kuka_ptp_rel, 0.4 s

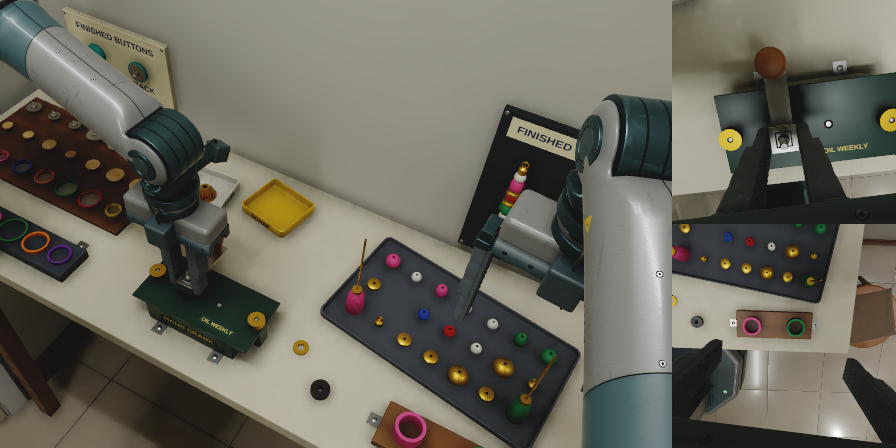R joints 143 58 -115 86 -64 113 -153, 523 -474 292, 0 0 -100, 0 -100 0, 128. L joints 121 12 -107 109 117 -72 96, 483 -30 74, 0 0 -100, 13 -99 0, 28. Torso joints 559. Camera 136 -456 822, 57 32 -76, 55 -83 7

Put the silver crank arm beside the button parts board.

R: PTP_REL {A1 0.00, A2 0.08, A3 -0.01, A4 0.13, A5 -0.02, A6 -0.05, A7 0.05}
L: PTP_REL {A1 0.86, A2 0.12, A3 0.50, A4 -0.47, A5 1.10, A6 -0.75, A7 -0.59}
L: GRIP(17.7)
